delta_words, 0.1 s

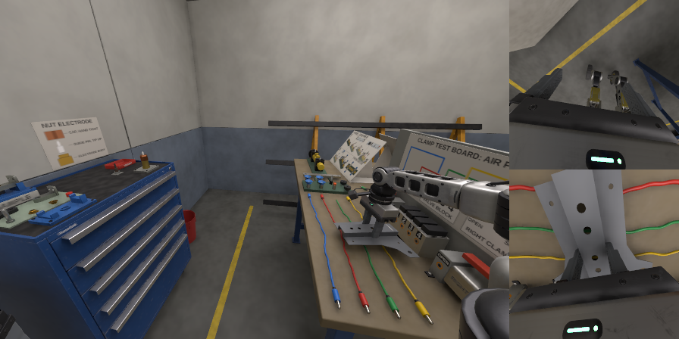R 415 426 487, 0 100 0, -3 0 100, 42. L -346 309 77, 0 100 0, 84 0 54, 110. Base. Head -33 22. Camera 478, 0 37 93, 100 0 0

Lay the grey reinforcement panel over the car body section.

R left 3 up 57 near 1 cw 1 close 10 L near 1 tipaway 0 B500500500
